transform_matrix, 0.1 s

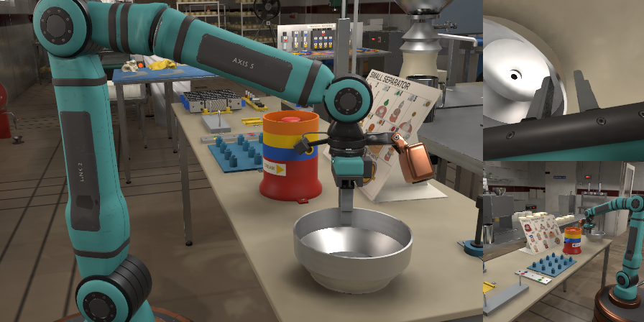R 400 -390 64, -3 -4 -100, 64 77 -5, 30. Camera -234 -986 445, 53 79 -30, 83 -56 -3
matrix: -0.769 0.638 -0.033 0.400 0.639 0.768 -0.044 -0.390 -0.003 -0.055 -0.998 0.064; gripper: 0.030

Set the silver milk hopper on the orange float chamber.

matrix: -0.769 0.638 -0.033 0.400 0.639 0.768 -0.044 -0.390 -0.002 -0.055 -0.999 0.064; gripper: 0.004
